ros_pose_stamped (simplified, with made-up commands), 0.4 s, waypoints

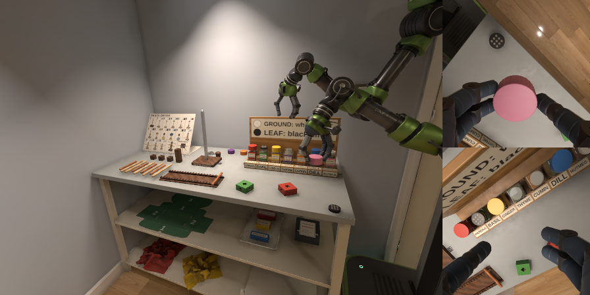R 577 -47 305, 5 -2 -100, -91 42 -5, 57, tips 0 -38 146, 12 37 147, -12 37 147. L 422 222 197, 0 0 -100, 74 67 0, 41, tips 0 29 145, 12 -29 147, -12 -29 147. Base. Camera 399 972 478, 45 -84 -31, -89 -45 -6
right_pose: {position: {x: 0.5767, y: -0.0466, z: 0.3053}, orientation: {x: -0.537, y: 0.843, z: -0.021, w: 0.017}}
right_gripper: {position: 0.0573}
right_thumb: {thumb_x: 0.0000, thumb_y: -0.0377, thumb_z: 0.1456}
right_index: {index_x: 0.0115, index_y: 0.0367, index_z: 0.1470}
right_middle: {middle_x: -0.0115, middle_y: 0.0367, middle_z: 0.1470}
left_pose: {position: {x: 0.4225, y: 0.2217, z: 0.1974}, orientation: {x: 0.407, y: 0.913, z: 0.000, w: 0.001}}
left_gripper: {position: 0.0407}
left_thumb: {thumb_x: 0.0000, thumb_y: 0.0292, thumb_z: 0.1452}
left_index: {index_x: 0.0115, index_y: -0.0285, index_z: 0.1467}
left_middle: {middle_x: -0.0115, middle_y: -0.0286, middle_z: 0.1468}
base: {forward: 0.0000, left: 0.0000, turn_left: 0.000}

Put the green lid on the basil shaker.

right_pose: {position: {x: 0.5223, y: -0.1507, z: 0.3195}, orientation: {x: -0.534, y: 0.845, z: -0.026, w: 0.019}}
right_gripper: {position: 0.0579}
right_thumb: {thumb_x: 0.0000, thumb_y: -0.0380, thumb_z: 0.1456}
right_index: {index_x: 0.0115, index_y: 0.0371, index_z: 0.1471}
right_middle: {middle_x: -0.0115, middle_y: 0.0371, middle_z: 0.1471}
left_pose: {position: {x: 0.4226, y: 0.2216, z: 0.1974}, orientation: {x: 0.407, y: 0.913, z: 0.000, w: 0.001}}
left_gripper: {position: 0.0261}
left_thumb: {thumb_x: 0.0000, thumb_y: 0.0229, thumb_z: 0.1438}
left_index: {index_x: 0.0115, index_y: -0.0228, index_z: 0.1454}
left_middle: {middle_x: -0.0115, middle_y: -0.0235, middle_z: 0.1452}
base: {forward: -0.0001, left: 0.0003, turn_left: 0.000}
